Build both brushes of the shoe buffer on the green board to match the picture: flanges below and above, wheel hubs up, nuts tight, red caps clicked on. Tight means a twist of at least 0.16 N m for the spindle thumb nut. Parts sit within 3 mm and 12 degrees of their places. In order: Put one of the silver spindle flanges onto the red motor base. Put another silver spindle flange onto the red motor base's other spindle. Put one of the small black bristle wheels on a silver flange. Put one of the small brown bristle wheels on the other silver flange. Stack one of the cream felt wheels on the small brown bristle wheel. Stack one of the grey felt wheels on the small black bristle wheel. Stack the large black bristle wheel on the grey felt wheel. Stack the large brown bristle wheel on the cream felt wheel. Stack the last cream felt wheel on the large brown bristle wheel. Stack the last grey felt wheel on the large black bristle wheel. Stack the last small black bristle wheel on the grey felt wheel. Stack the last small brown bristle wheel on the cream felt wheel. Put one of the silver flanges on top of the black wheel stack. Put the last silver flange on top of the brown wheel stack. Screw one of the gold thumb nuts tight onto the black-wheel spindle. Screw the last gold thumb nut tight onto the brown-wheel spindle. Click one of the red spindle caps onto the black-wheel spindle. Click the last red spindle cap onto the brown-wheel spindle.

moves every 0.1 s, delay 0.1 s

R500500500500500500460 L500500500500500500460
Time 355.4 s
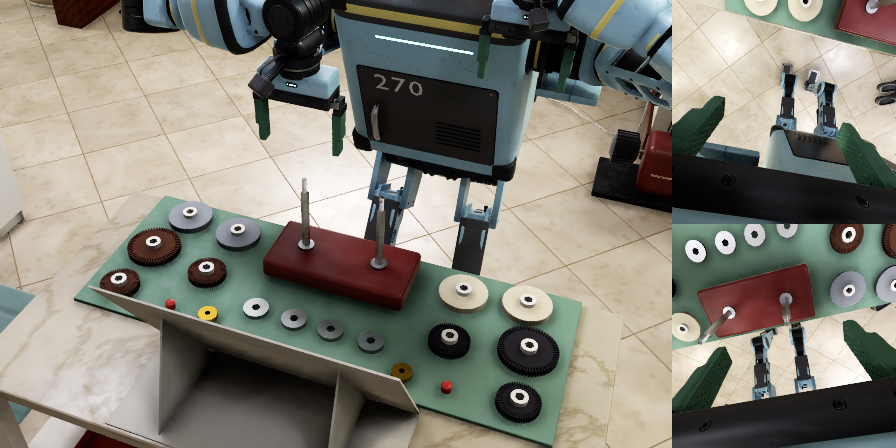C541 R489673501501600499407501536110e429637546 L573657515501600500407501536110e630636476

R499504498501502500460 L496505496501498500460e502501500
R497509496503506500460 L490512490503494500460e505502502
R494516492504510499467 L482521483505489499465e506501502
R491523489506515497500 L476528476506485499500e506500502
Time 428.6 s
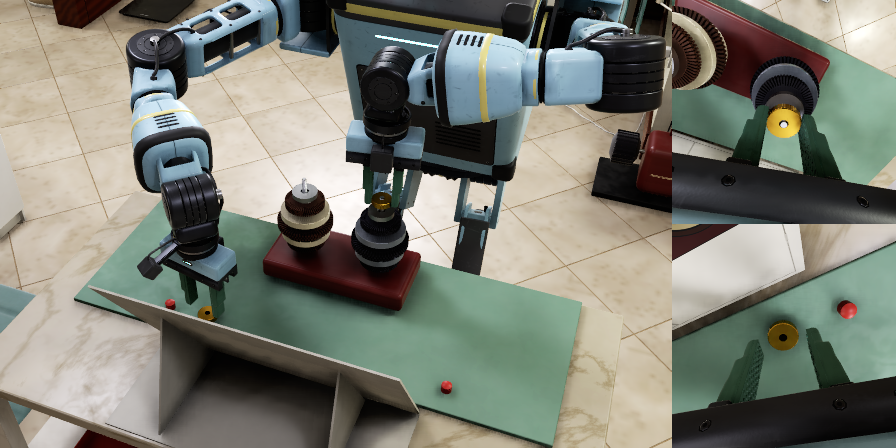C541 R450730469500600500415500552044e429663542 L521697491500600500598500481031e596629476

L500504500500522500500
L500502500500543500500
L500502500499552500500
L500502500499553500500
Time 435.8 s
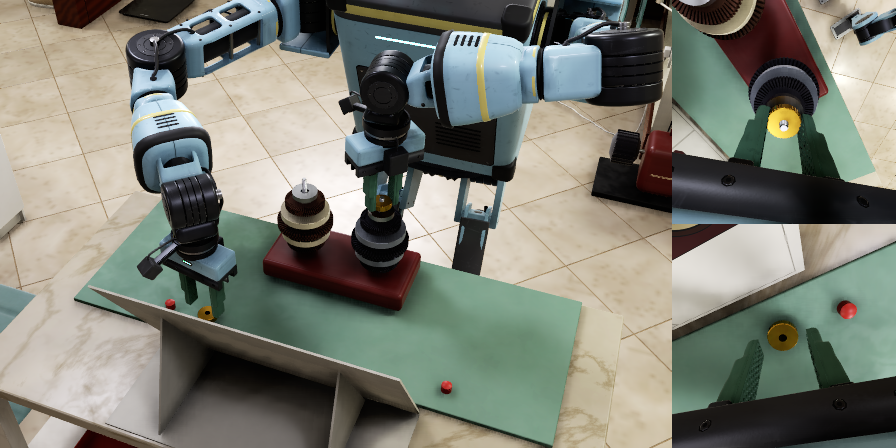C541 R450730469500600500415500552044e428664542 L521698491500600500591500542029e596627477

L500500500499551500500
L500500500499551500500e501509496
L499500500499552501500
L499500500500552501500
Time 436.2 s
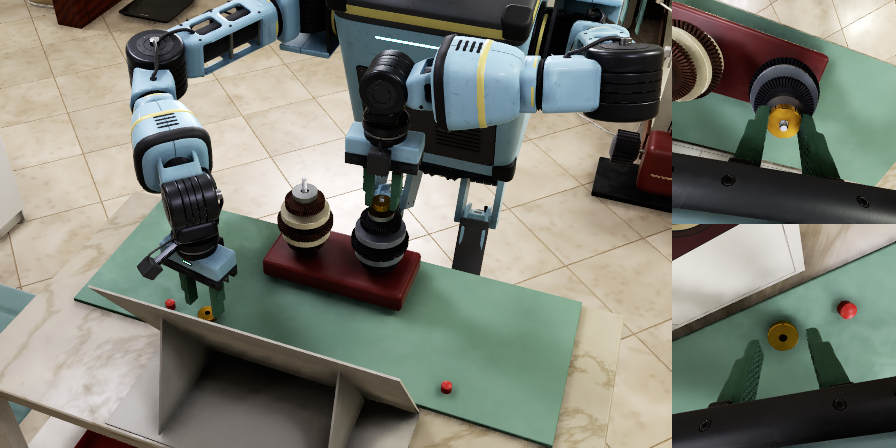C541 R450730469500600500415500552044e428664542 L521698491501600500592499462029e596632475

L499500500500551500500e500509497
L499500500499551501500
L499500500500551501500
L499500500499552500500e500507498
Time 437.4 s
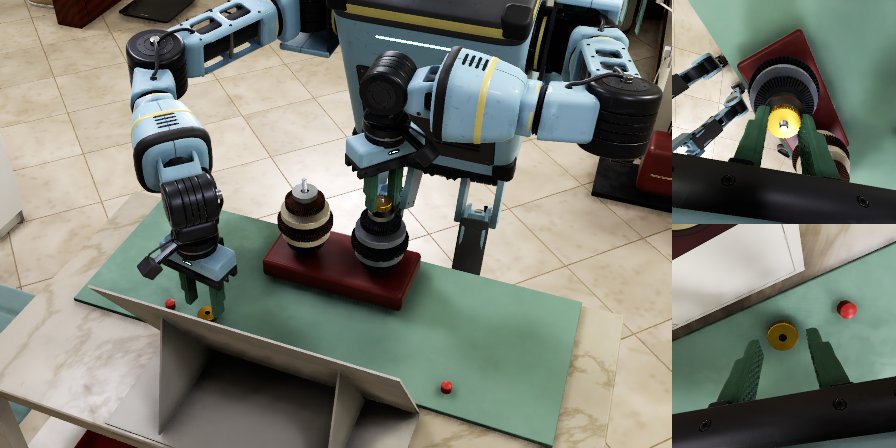C541 R450730469500600500415500552044e429664542 L521698491500600500408500462029e596643472

L500500501500552501500e501504499
L500500501500551501500
L500500501499551501500
L500500500499552501500
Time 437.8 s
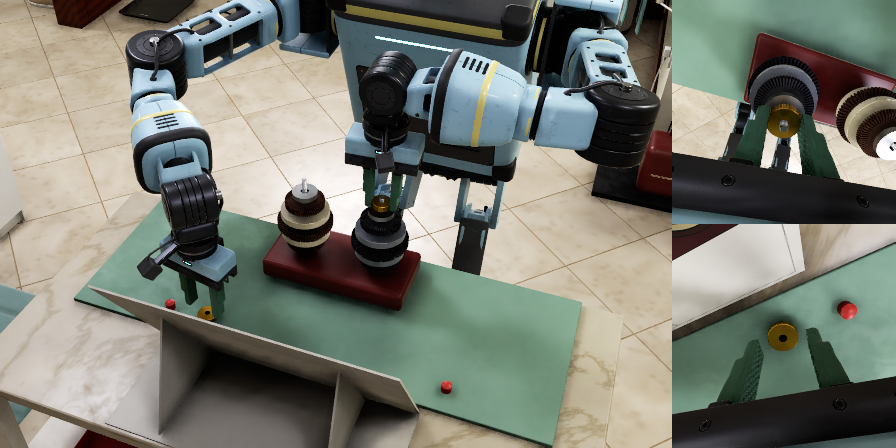C541 R450730469500600500415500552044e428664542 L521698491500600500408500538029e596646471

L500500500500552500500
L500500500500551500500e499502500
L500500500500550500500
L500500500499534500500
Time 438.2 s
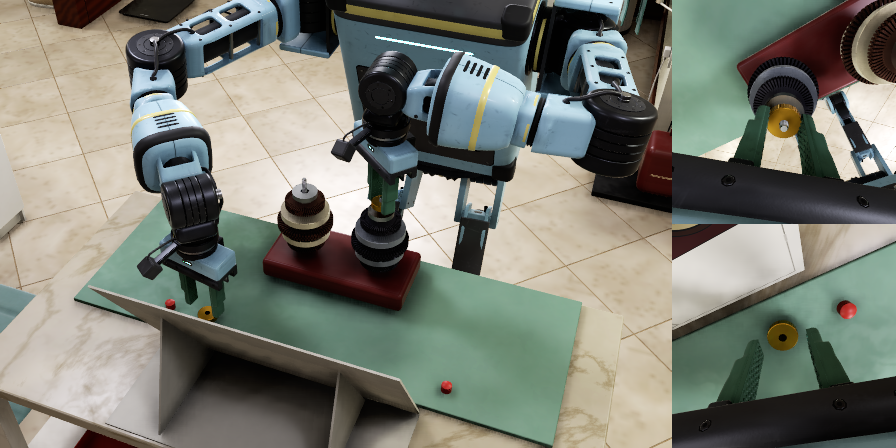C541 R450730469500600500415500552044e428664542 L521698491500600500462500592029e595649471

L500500500500513500500
hold
hold
L500500500500500500512
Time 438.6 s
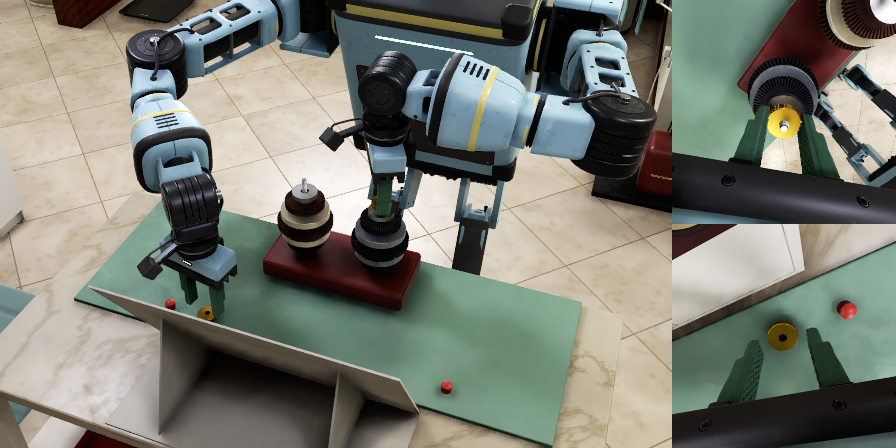C541 R450730469500600500415500552044e429664542 L521698491500600500491500600029e595649471

hold
hold
hold
L500500500500498500500
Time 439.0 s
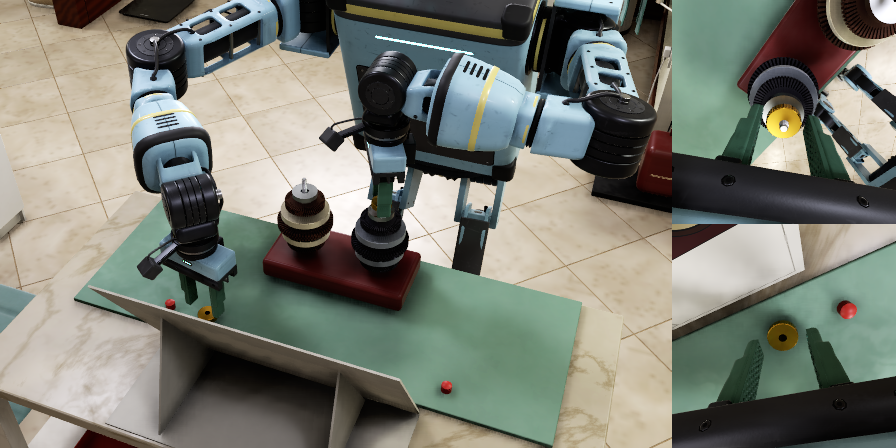C541 R450730469500600500415500552044e429664542 L521698491500600500491500600041e595649471

L501500500500482500500
L501500500500462500500
L500500500500452500500
L500500500501449500500
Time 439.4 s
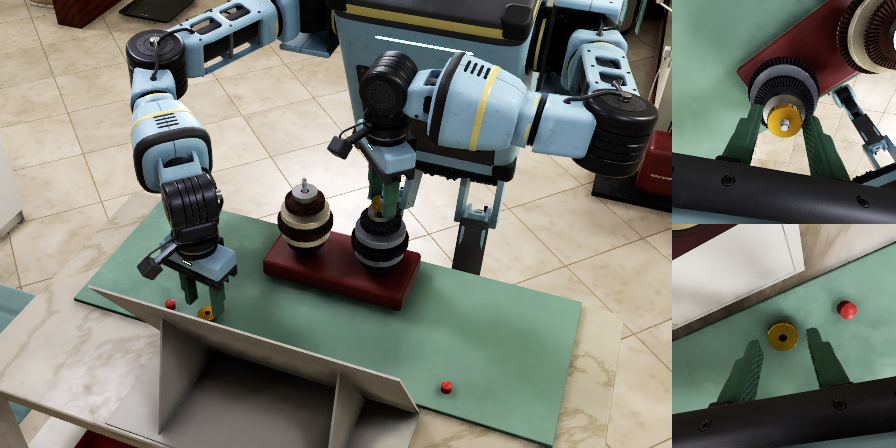C541 R450730469500600500415500552044e429664542 L521698491500600500455500589041e595649471

L500500500501448500500e501493501
L500500500500448500500
L500500500500449500500
L500500501501449500500
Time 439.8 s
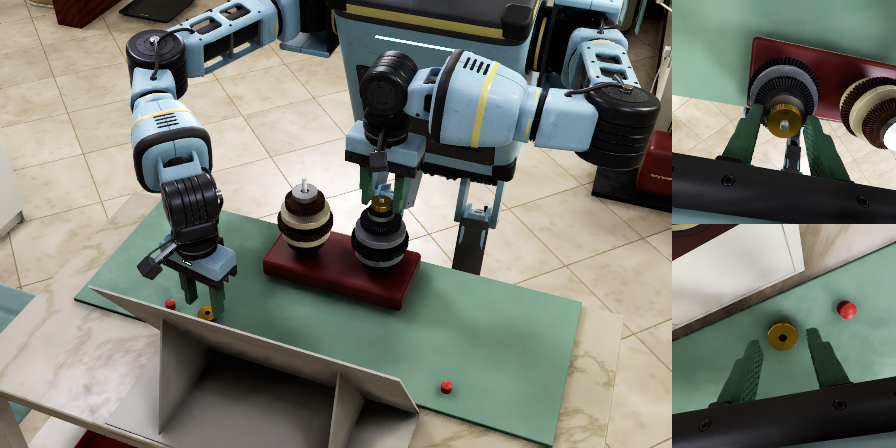C541 R450730469500600500415500552044e429664542 L521698491500600500405500531041e596646471

L500500500501449500500e501493501
L500500500501449500500
L500500500500448500500
L500500500500448500500
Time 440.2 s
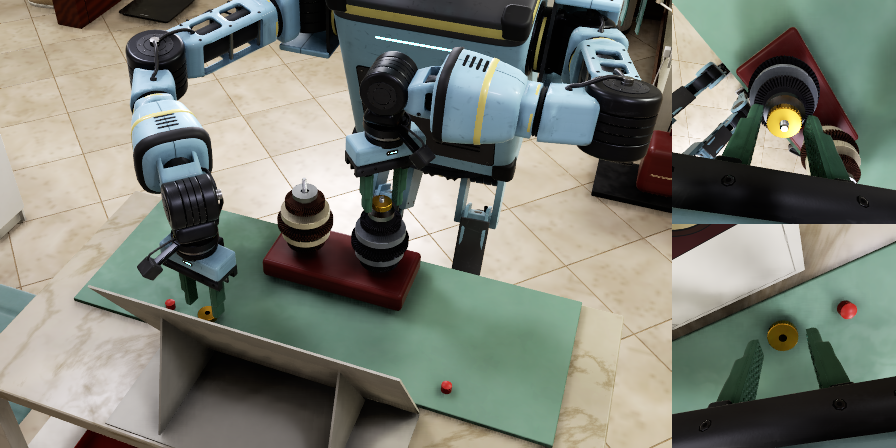C541 R450730469500600500415500552044e428664542 L521698491500600500411500455041e596644472

L499500500501449500500e500491502
L500500500501449500500
L500500500500448500500
L500499500500448500500
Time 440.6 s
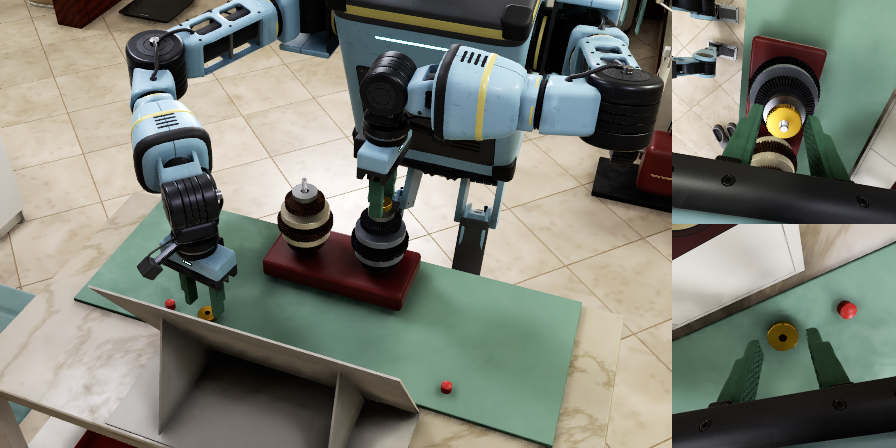C541 R450730469500600500415500552044e428664542 L521698491500600500469500405041e596640472

L500500500501449500500
L500500500501449500500
L500500500500449500500e499487504
L500500500500449500500
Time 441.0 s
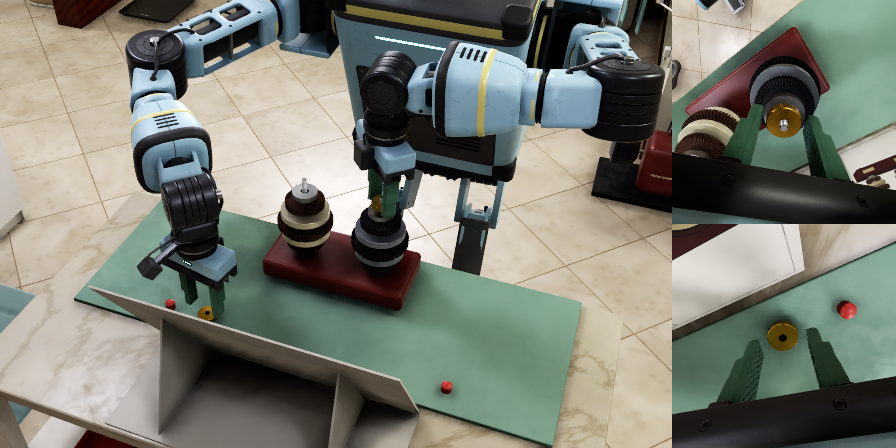C541 R450730469500600500415500552044e428664542 L521698491500600500545500411041e596637473

L500499500501449500500
L500500500501448500500
L500500500500448500500
L500500501501449500500
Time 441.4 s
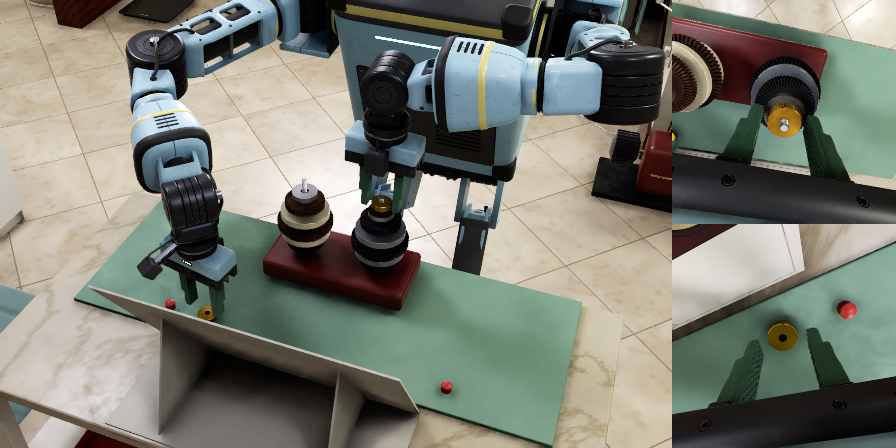C541 R450730469500600500415500552044e428664542 L521698490500600500595500469041e596633475

L500500500501449500500
L500500500501449499500e498488505
L500500500500449500500
L500500500500450500500
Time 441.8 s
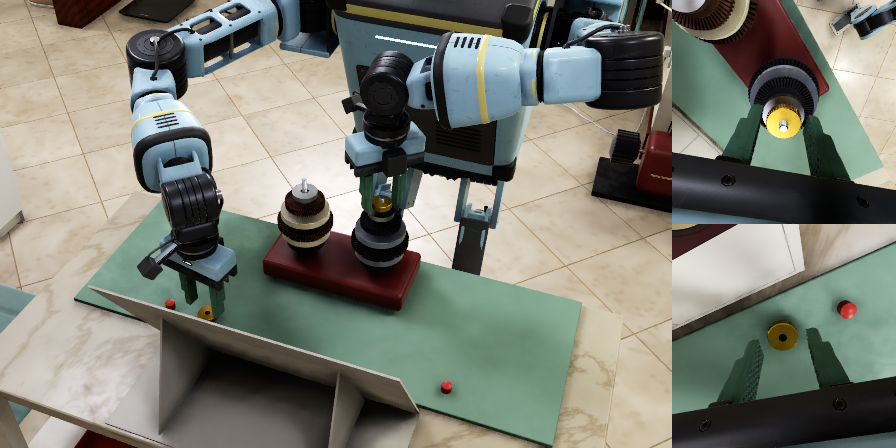C541 R450730469500600500415500552044e429664542 L521698491500600500589500545041e596628476

L500501500501466500500
L500499500501487500500
L500500500
L500500500500500500480
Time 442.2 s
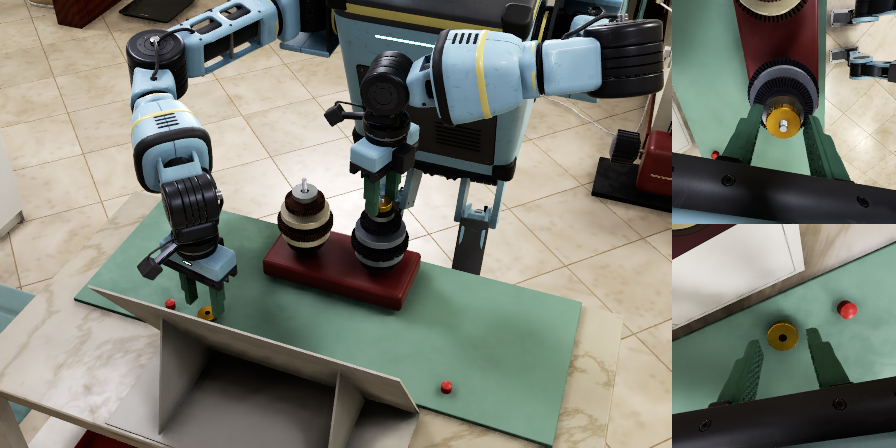C541 R450730469500600500415500552044e429664542 L521698491500600500564500577041e595625478

hold
hold
hold
L500500500500502500500
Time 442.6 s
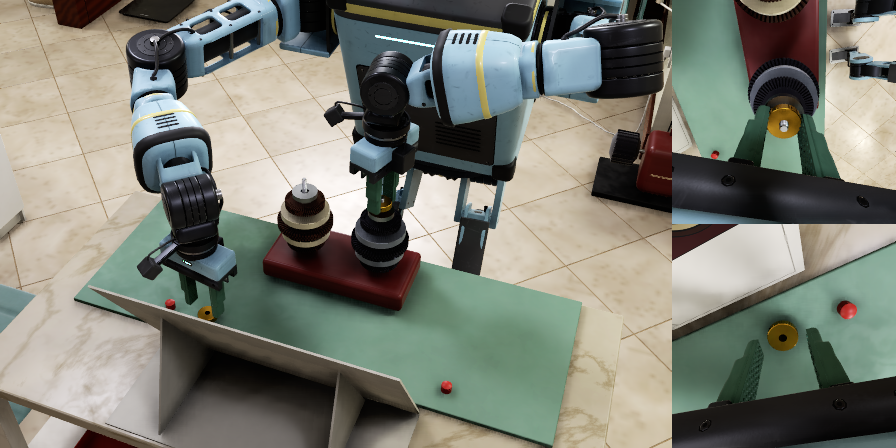C541 R450730469500600500415500552044e429664542 L521698491500600500564500577029e595625478

L500500500499518500500
L500500500499538500500
L500500500499549500500e501509496
L500500500499551500500
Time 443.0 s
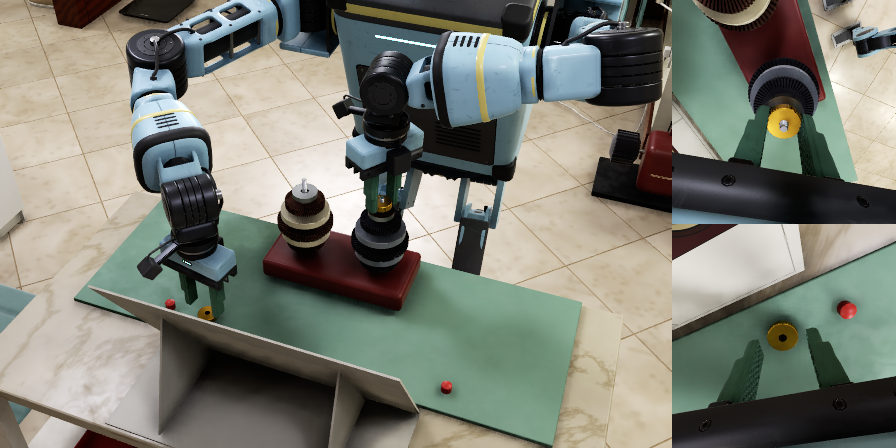C541 R450730469500600500415500552044e429664542 L521698491500600500588500547029e596627477

L500500500499551500500
L500500500499551501500
L500500500499552501500e501508497
L500500500499552500500
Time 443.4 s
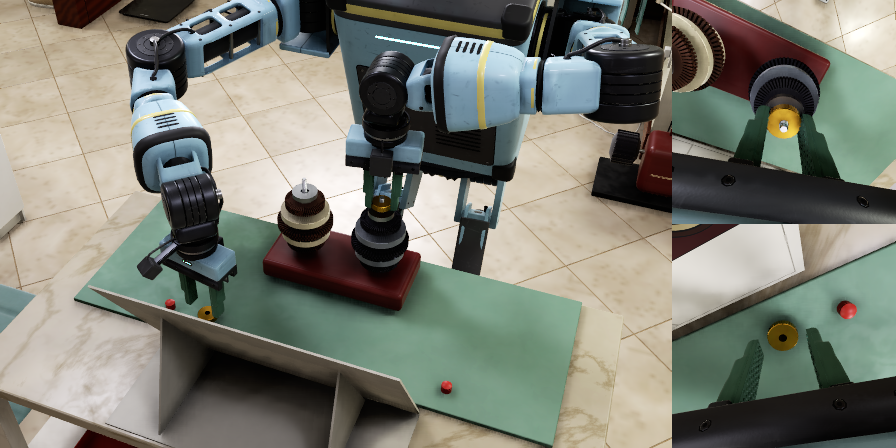C541 R450730469500600500415500552044e429664542 L521698491500600500596500471029e596632475

L500500500499551501500
L500500500500551501500
L500500500500552500500e501506498
L500500500499552500500
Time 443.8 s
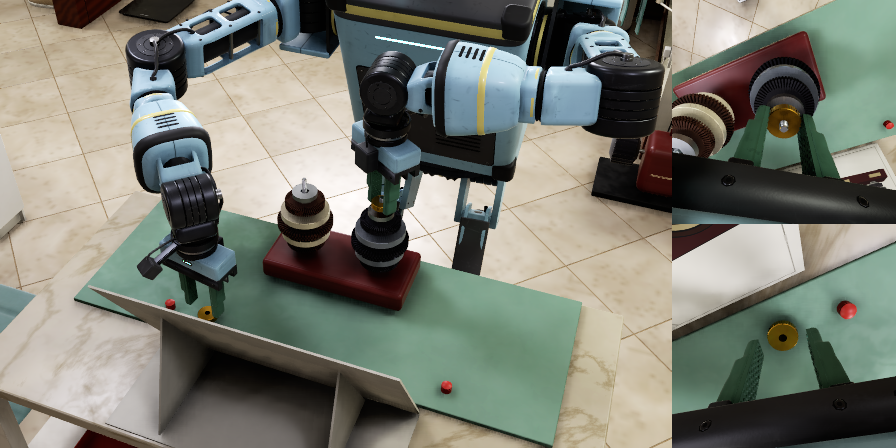C541 R450730469500600500415500552044e428664542 L521698491500600500547500412029e596636473

L500500500499551500500
L500500500499551500500
L500500500499552500500
L500500500499552501500
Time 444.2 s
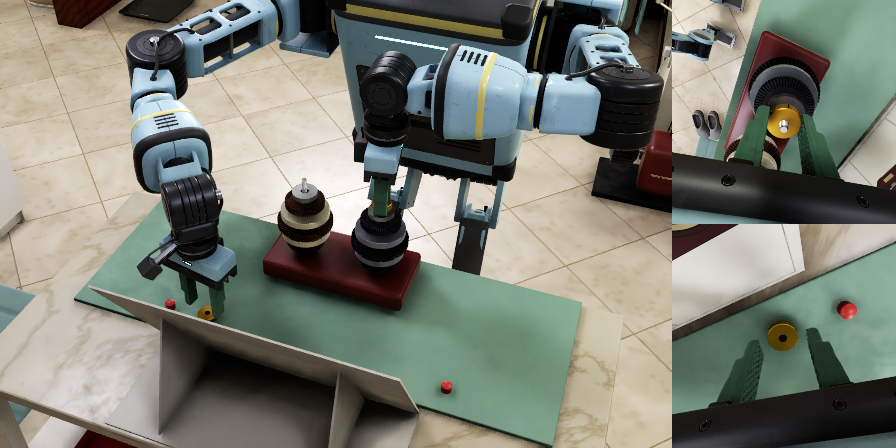C541 R450730469500600500415500552044e429664542 L521698491500600500481500402029e596640472

L500500500499551501500e500505499
L500500500499551500500
L500500500499552500500
L500500500499552501500
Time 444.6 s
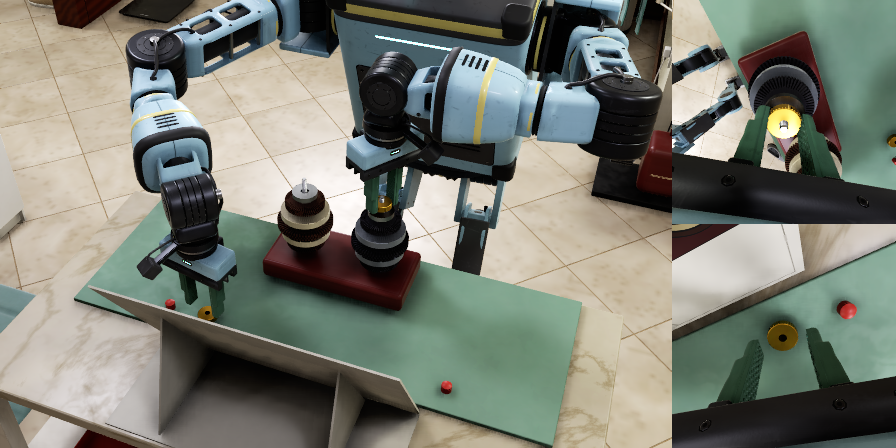C541 R450730469500600500415500552044e429664542 L521698491500600500412500453029e596643472

L500500500499551501500e501504499
L500500500499551501500
L500500500499552501500
L500500500499552500500
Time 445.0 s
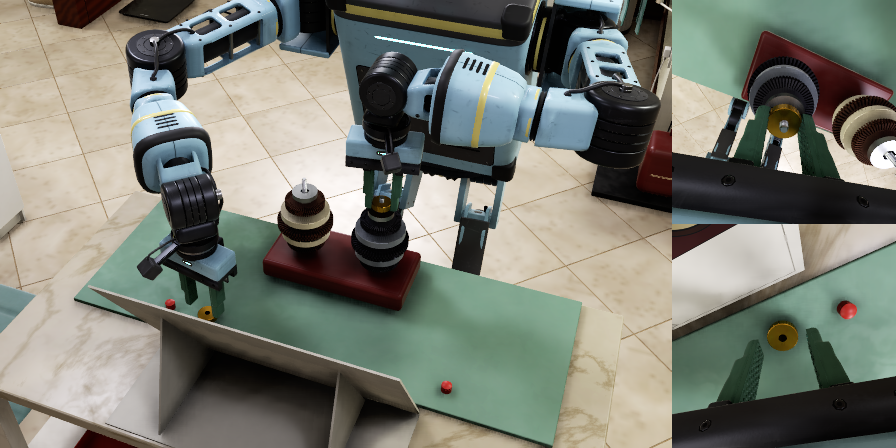C541 R450730469500600500415500552044e429664542 L521698491500600500404500529029e596646471

L500500500500551500500e501504499
L500500500500551500500
L501500500499551500500
L501500500499550500500
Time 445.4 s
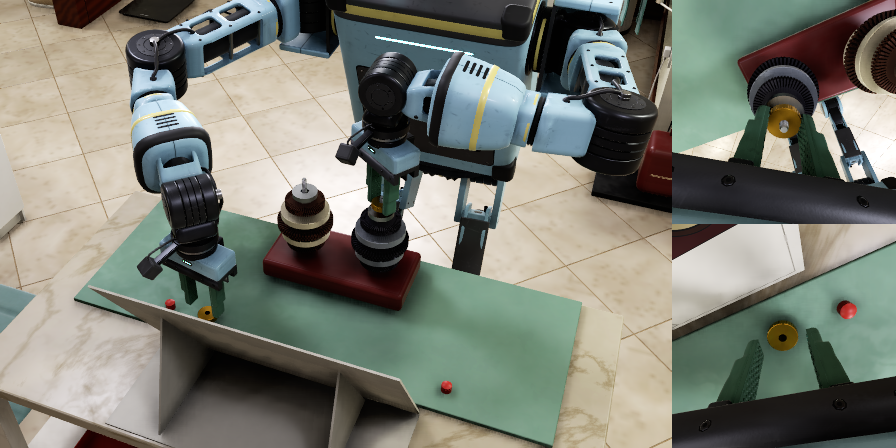C541 R450730469500600500415500552044e428664542 L521698491500600501453500588029e595648471

L501500500499534500500
L501500500500514500500
hold
hold
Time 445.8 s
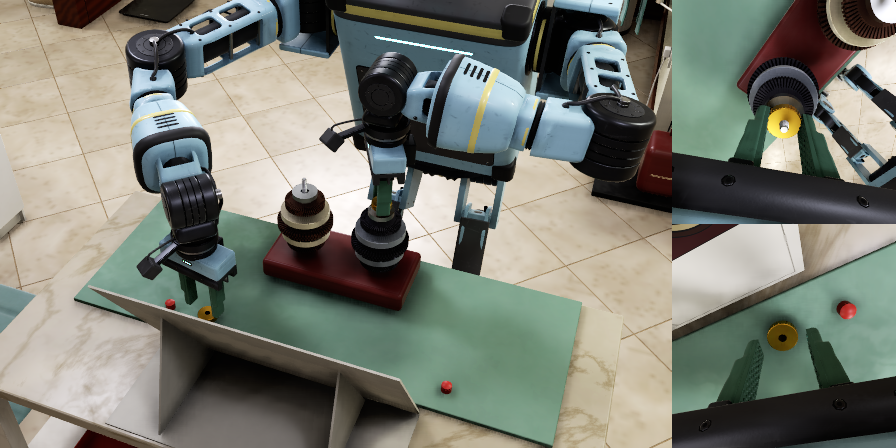C541 R450730469500600500415500552044e428664542 L521698491500600501492499600029e595650471

L501500500500499500512
hold
hold
L500500500
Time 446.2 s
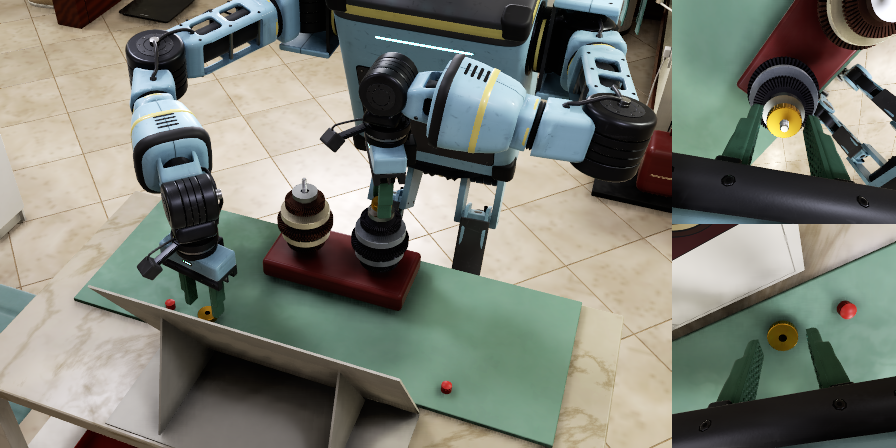C541 R450730469500600500415500552044e428664542 L521698491500600501491499600041e595650471

L499500500500499500500
L499500500500482500500e499495501
L500500500500461500500
L500500500500451500500
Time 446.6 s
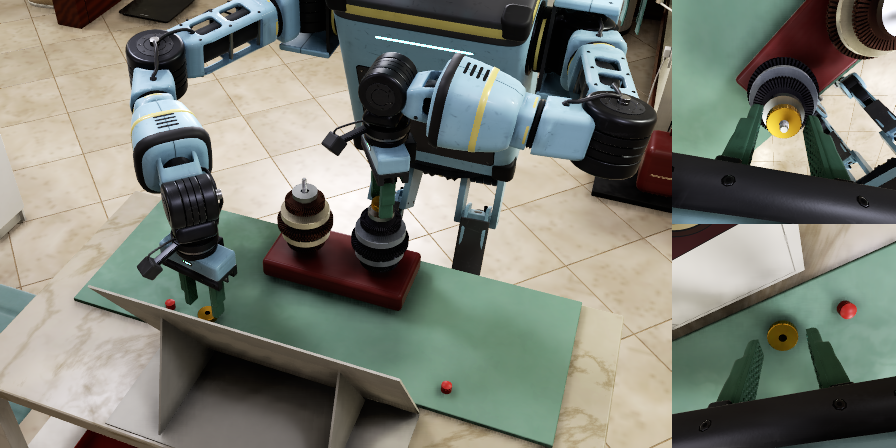C541 R450730469500600500415500552044e428664542 L521698491500600500472500596041e595650471

L500500500501449500500
L500500500501449500500
L500500500501449500500e501492501
L500500500500448500500
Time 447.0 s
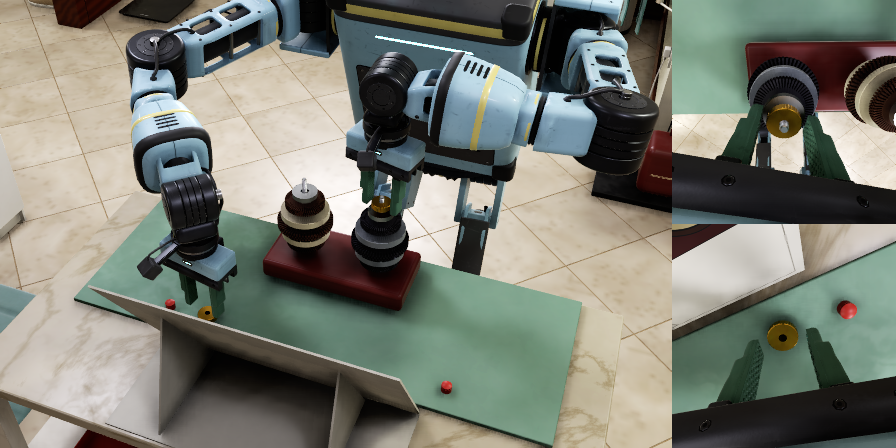C541 R450730469500600500415500552044e429664542 L521699491500600501413500549041e596648471

L500499500500448500500
L500500500501449500500
L500500500501449500500
L500500500501449500500
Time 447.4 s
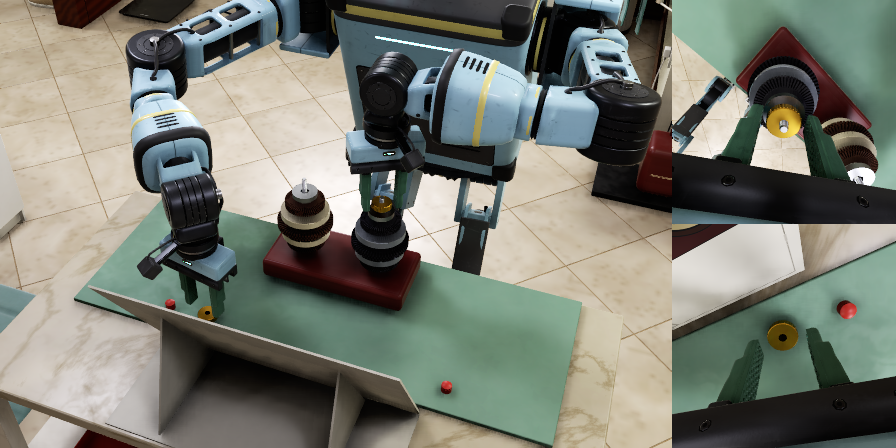C541 R450730469500600500415500552044e428664542 L521698491500600500404500473041e596645471

L500500501500449500500e501490502
L500500500500448500500
L500500500501448500500
L500501500501449500500
